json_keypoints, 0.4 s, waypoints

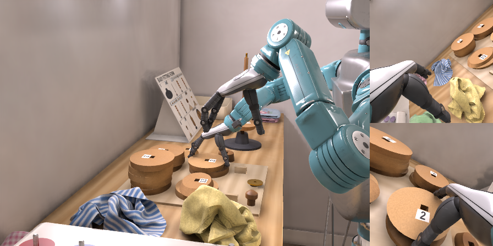R 534 -132 818, 9 17 -98, 96 -28 4, 96, tips 14 -22 119, 22 114 121, 4 109 123. L 408 320 1052, 0 0 -100, -100 0 0, 96, tips 15 12 123, 21 -106 124, 4 -106 125. Base. Camera 313 1260 1289, 21 -95 -24, -98 -22 2
{"right": {"points": [523.5, -152.1, 936.1, 478.8, -115.8, 815.9, 590.1, -148.2, 820.7], "thumb": [13.9, -21.6, 118.7], "index": [21.5, 113.8, 120.8], "middle": [4.0, 108.9, 123.3]}, "left": {"points": [408.3, 319.5, 1172.5, 350.4, 319.5, 1052.4, 466.4, 319.5, 1052.5], "thumb": [15.2, 12.0, 123.1], "index": [21.2, -105.7, 124.2], "middle": [4.1, -106.2, 125.3]}, "base": [0.0, 0.0, 0.000]}

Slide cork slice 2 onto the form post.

{"right": {"points": [524.0, -151.6, 938.0, 478.9, -115.6, 817.9, 590.2, -148.1, 822.4], "thumb": [15.9, 7.7, 126.9], "index": [20.4, 94.3, 127.2], "middle": [4.1, 103.4, 123.5]}, "left": {"points": [409.2, 319.6, 1172.2, 351.2, 319.5, 1052.2, 467.2, 319.5, 1052.2]}, "base": [0.1, 0.0, 0.000]}
